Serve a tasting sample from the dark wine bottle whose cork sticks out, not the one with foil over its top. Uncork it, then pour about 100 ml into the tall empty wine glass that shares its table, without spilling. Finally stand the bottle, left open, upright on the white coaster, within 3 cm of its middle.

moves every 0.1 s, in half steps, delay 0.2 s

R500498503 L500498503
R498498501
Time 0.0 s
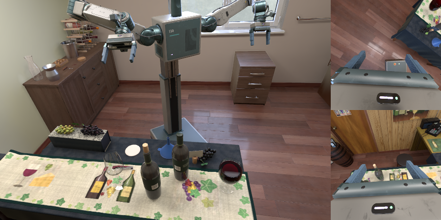C535 R444572442490550414401504514110e378534544 L640606559503590457406488468110e656553672

R499500498499500496500
R498506494498502491500
R498514486498504486500
R497524479499506477500
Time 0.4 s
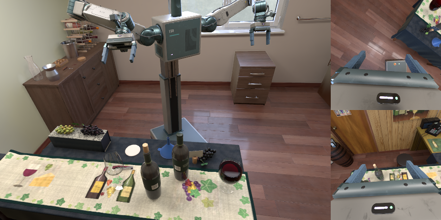C535 R444572442490550414401505514110e378534544 L640606559503590457406488468110e656553672

R496534471498508470500
R495544464498510462500 L498498501
R494554457497514454500
R492564454498516449500
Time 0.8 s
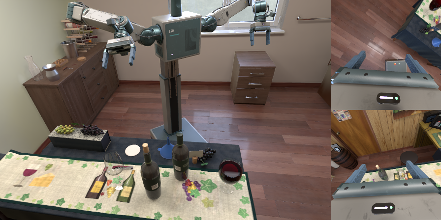C535 R444576438493550413403517517110e377539541 L640606559503590457406488468110e656553672

R490576450498520443500
R488588450498522438500
R485602447500526433500
R482616449500528428500
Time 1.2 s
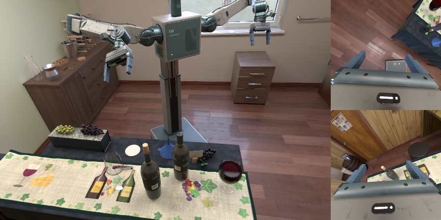C535 R443586430499550413413542525110e373551536 L640606559503590457406488468110e656552672

R479630452503532425500
R477644459503534422500e488664486 Le500498500
R475658466505536421500e493666498
R475668477506540420500
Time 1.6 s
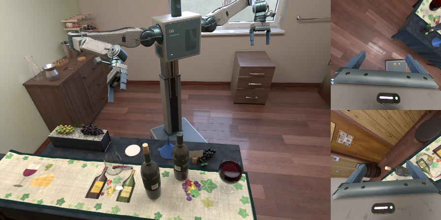C535 R441604422506549413440571536110e370571531 L640606559503590457406488468110e656552672

R475670484508542418500
R483662493507544417500
R495642497503544415500
R508620501498544413500
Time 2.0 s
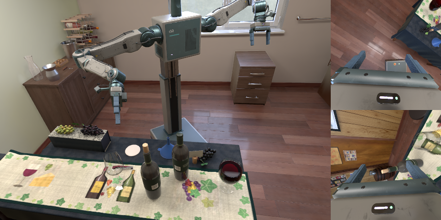C535 R437630417509549413483586547110e370597531 L640605559503590457406488468110e656552672

R523600501495542416500
R533588501495540416500
R542582503494538417500
R548578503495538419500
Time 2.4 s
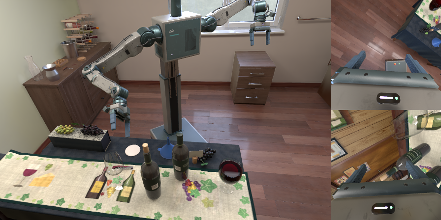C535 R438649417510545411534583545110e375623536 L640605559503590457406488468110e656552672

R553574506496536423500
R557568511497532428500
R559564512497530430500
R560558514498526435500
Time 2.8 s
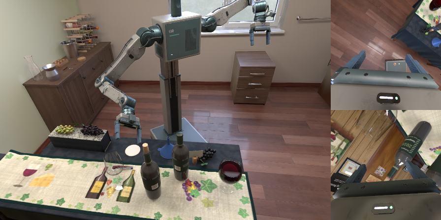C535 R445662417510538408573560533110e386646541 L640606559503590457406488468110e656552672

R560552514500524439500
R559546512499520445500
R554540513499518450500
R550534512500516457500
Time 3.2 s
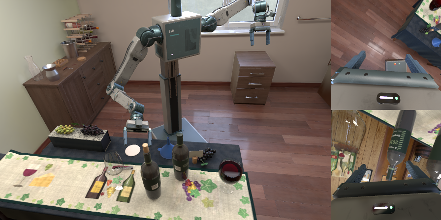C535 R455671419509534406593531520110e400662546 L640606559503590457406488468110e656552672

R545526511499514463500
R536520511500512470500
R528514507500508479500
R519510507500506484500
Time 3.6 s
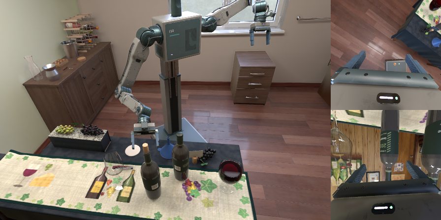C535 R462676420509532406599509512110e411671549 L640606559503590457406488468110e656552672

hold
hold
hold
hold
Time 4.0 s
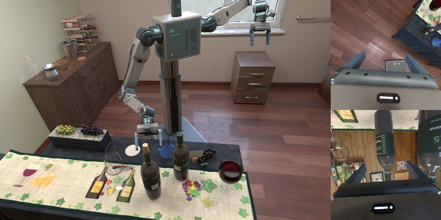C535 R466678421508531405600500509110e417674551 L640606559503590457406488468110e656552672

hold
hold
R497496503
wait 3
R499508493
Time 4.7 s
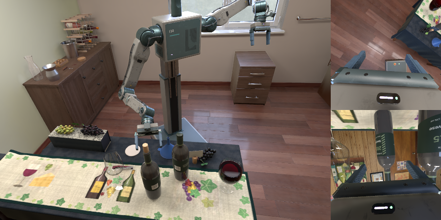C535 R466678421508531405600500509110e417674551 L640606559503590457406488468110e656552672

R501522480
R502542463
R505560445
R506576428
R508584413502498499500
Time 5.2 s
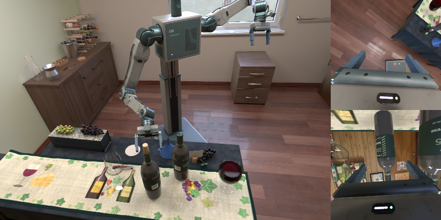C535 R466680419508531405600500509110e419675550 L640606559503590457406488468110e656552672

R509578399
R511564392
R509548396
R510534409
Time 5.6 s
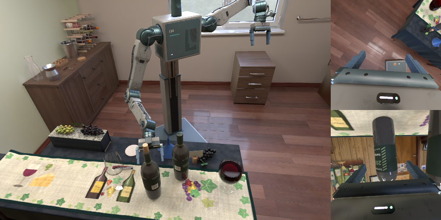C535 R467693406509531405600500509110e429677542 L640606559503590457406488468110e656552672

R506524428
R505516448
R501508467
hold
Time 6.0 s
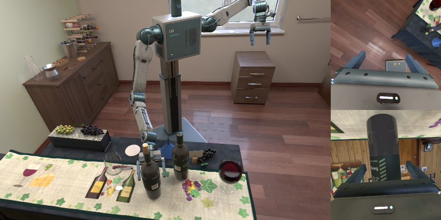C535 R469700391509531405600500510110e440674530 L640606559503590457406488468110e656553672

hold
R499498498500500500460
R498498501500500500460
R498498501500500500460
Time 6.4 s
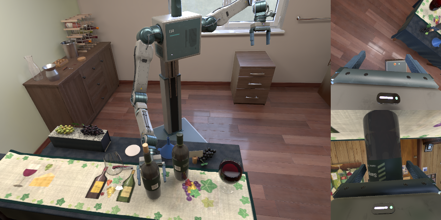C535 R469701386509531405600500510110e442672526 L640606559503590457406488468110e656553672

hold
hold
R498496501500500500460
R500498503500500500490
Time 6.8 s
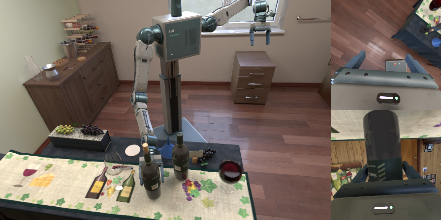C535 R469701386509531405600500510082e442672526 L640606559503590457406488468110e656553672

R501498502500500500490
R500498503500500500490
hold
hold
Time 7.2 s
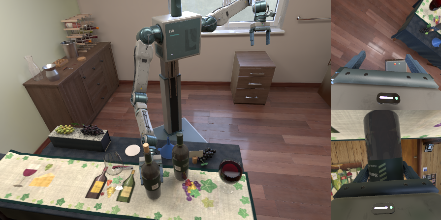C535 R469701386509531405600500509083e442672526 L640606559503590457406488468110e656553672

hold
hold
R498484501
R500470500
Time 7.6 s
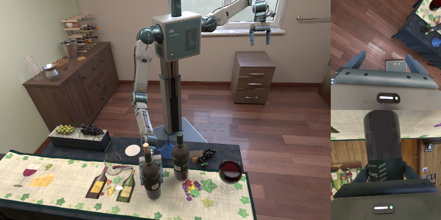C535 R469701386509531405600500509083e442672526 L640606559503590457406488468110e656553672

R501456502
R501442502
R500442503
R498452507
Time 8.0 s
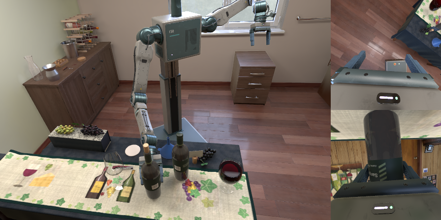C535 R469700386509533406600500509083e442672526 L640606558503590457406488468110e656553672

hold
hold
hold
hold
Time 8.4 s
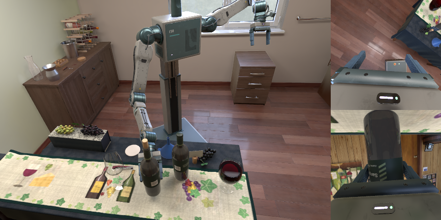C535 R469695386509532406600500509083e440672526 L640605559503590457406488468110e656553672

R501488504
hold
R501486507497500500500
R502484509
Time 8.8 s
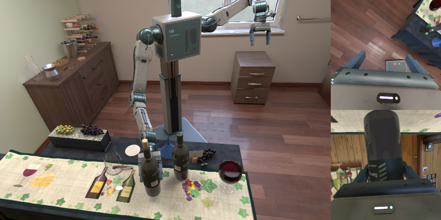C535 R469695386509532406600500509083e440672526 L640606558503590457406488468110e656553672

R502484509
R502484506497500500500
hold
hold
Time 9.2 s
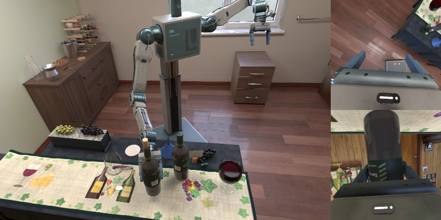C535 R469694386509532406600500509083e440672526 L640606559503590457406488468110e656553672

R500488506
hold
hold
R501476504 L501498504497500503500
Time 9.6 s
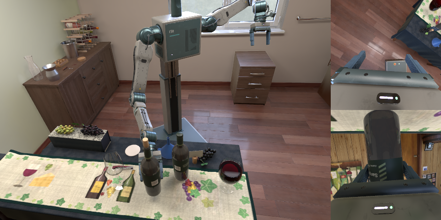C535 R469694386509532406600500509083e440672526 L640606559503590457406488468110e656553672

R503460500497498500500 L503498497492498507500
R506436492497496500500 L505498488485498513500
R510418484497492500500 L507500478480496520500
R519400476497490500500 L509500465476496527500
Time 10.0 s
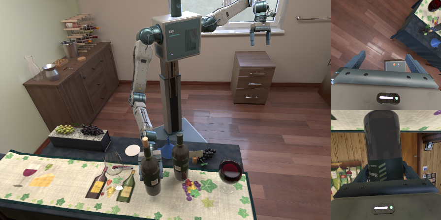C535 R469692386509532406600500510083e440672526 L640605558502589455406486468110e657554672

R526386472497486500500 L514500453472494532500e531642478
R533376468497484500500 L515500444471492536500e529666464
R540370470497482500500 L515498436469490541500
R548368473497480500500 L513498430472490544500
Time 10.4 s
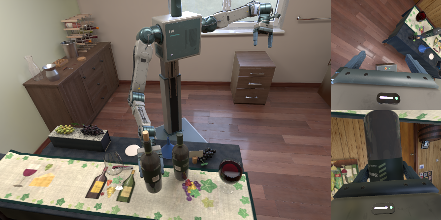C535 R472679382514531406599500515083e439669522 L642606551491583445410469468110e662573671

R557368479497478500500 L512498423473490545500
R564372488497476500500 L508500415477490547500
R571376496496474498500 L504500408480490547500
R580380506496474498500 L496500402487490549500
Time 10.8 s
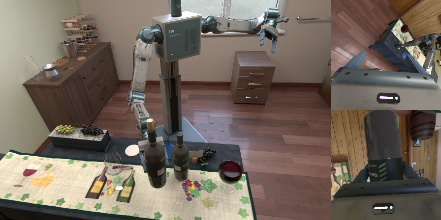C535 R480660377524532408597500526083e441663514 L644606539477570432422445470110e665603660

R587386514496474498500 L487498397491490550500
R595396526497474500500 L479496391497492551500
R603404535499474498500 L470494388501494550500
R608416546499474498500 L461492383507496550500
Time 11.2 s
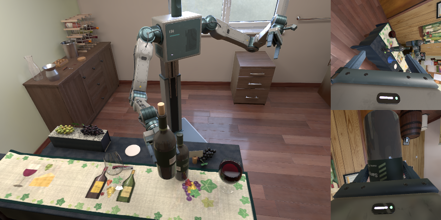C535 R492644376536531412592500538083e445658507 L644606523464557426441425471110e661630637

R613424555497474497500 L451488381511496549500
R615438564497474497500 L442484380515496548500
R615448570497474497500 L434480382521498545500
R616462577499476498500 L428478388526498544500
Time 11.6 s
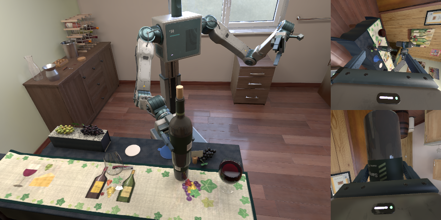C535 R508633382548531418586500551083e453656504 L638606504451548427464413466110e650645608

R614472581499478498500 L422476390530498540460
R614484584499478498500 L419474396533498538460
R614492586499480498500 L416472401536498535460
R611504589499480498500 L415472407539496532460
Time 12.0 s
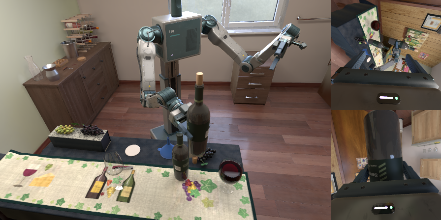C535 R526628392558531425579500561083e462658505 L628603485441545433485412454110e637646581

R609510590499480498500 L413472414542494530479
R605520589499482498500 L416474420542492527500
R602526589499482498500 L417474427545490524500
R598536587499484498500 L421476431545488521500
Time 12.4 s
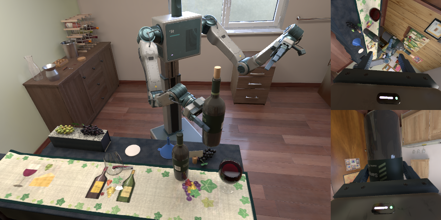C535 R543630405566531431572501569083e474662511 L615600470434547442501423436063e624639561

R595542587499484498500 L425478439546486518500
R591552582499484498500 L428482443544484517500
R589558579500484497500 L434484446546482516500
R582568572500484497500 L439488449546480513500
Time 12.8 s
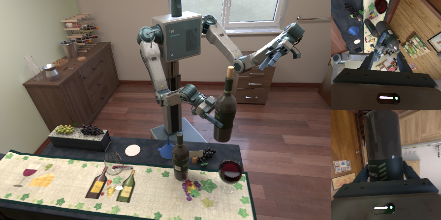C535 R558637417571531437566501575083e485667521 L603597458431553450514442420060e613630548

R577580566500486497500 L443490454545478511500
R566588554499486498500 L449494457543476510500
R555592542500488500500 L456496459542472508500
R539586527500488500500 L461500462541470507500
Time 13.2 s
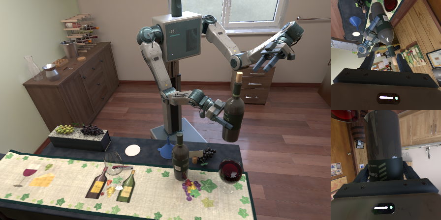C535 R571649427577530443559501580083e493671532 L594596449432559457526465410060e605621540

R527578516500490500500 L467502465539470505500
R515562505 L475504469535470504500
R506546500499496498500 L480504475531474502500
R500524500 L487504482524478503500
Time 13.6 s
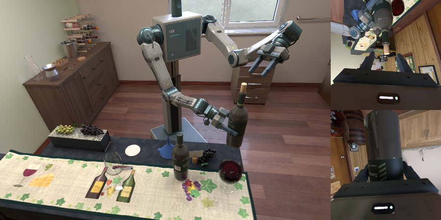C535 R579664431580531448554501584083e495673538 L588597442436566461541486410060e599613535

R497506503499498498500 L491502489518482503500
L495500497
R498490504
hold
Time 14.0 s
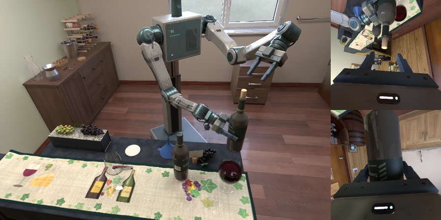C535 R579670430581531449553501585083e495673538 L586598438439570463552499414060e596608533

hold
hold
hold
hold
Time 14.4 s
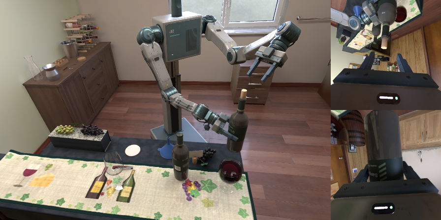C535 R579670430581531449553501585083e494673537 L586599438440570463553500415060e596608533

hold
R495488507 L496492511
L496490514
hold
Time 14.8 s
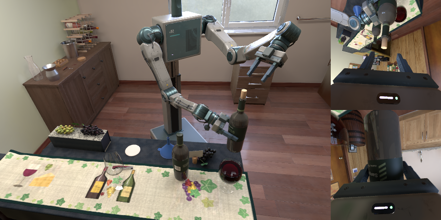C535 R579670430581531449553501585083e494673537 L586599438440570463553500415060e596608533

L496490511
hold
hold
hold
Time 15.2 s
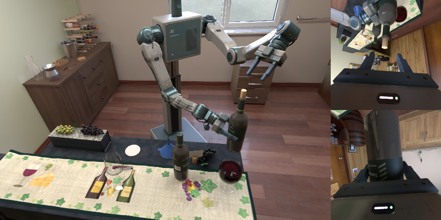C535 R579670430581531449553501585083e494673537 L586598439440570462553500415060e596608533

hold
L489506502
L479518497
L463538488
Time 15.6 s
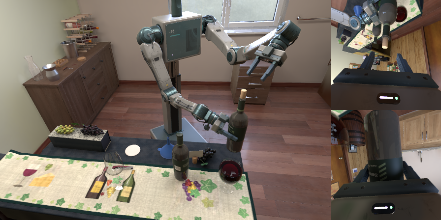C535 R579670430581531449553501585083e494673537 L586598439440570463553500415060e596608533

L453552483502498499500
L446558478
L447558480
L456548483499500498500
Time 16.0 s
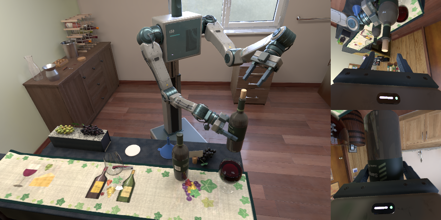C535 R579670430581531449553501585083e494673537 L581604436440571463553500415060e593611532

L464536489
L478520496
L487508501
hold
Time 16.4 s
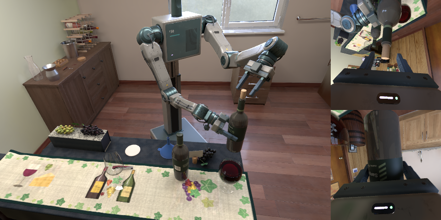C535 R579670430581531449553501585083e494673537 L575612433440571463553500415060e587614532

L497496505500500500460
L498494507500500500460
L498494507500500500460
hold
L498494507500500500460
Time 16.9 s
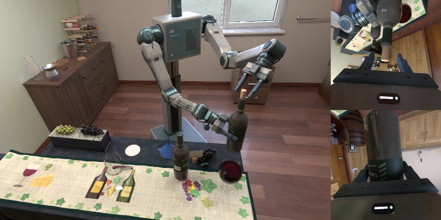C535 R579670430581531449553501585083e494673537 L574613432440571463553500415060e586615532

L498494507500500500465
hold
hold
hold
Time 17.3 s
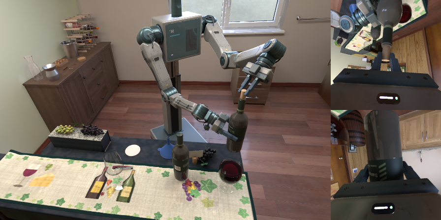C535 R579670430581531450553501585083e494673537 L574613432440571463553500415021e586615532

hold
L498488507
L498482507
L498476507498500501500
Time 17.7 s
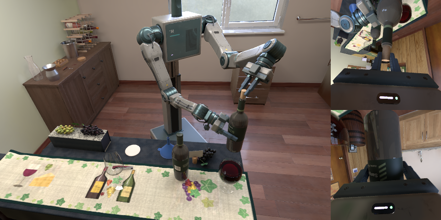C535 R579670430581531449553501585083e494673537 L574613432440571463553500415021e586615532

L498472507
L498468507
L499462508
R498502507500500500500 L499452508
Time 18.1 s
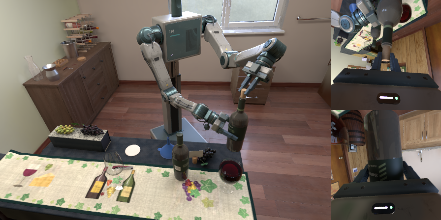C535 R579669430581530449553501585083e494673537 L574613432441571463553500415021e586614532

L499444508
R498510507 L499438508
L499434508497500503500
L501446510
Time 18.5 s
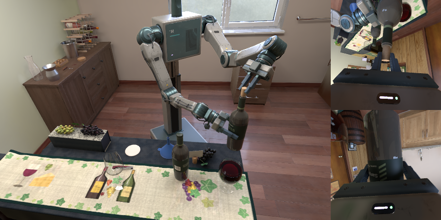C535 R579667430581528449553501585083e494673537 L573610432441572463553500415021e586612531

L501488510
hold
hold
hold
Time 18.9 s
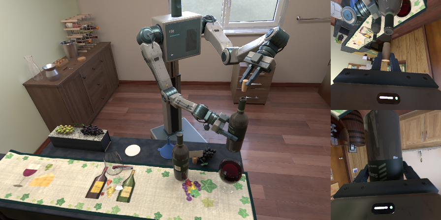C535 R579670430581531450553500585083e494673537 L573601432440570462553500415021e587607530

hold
hold
hold
hold
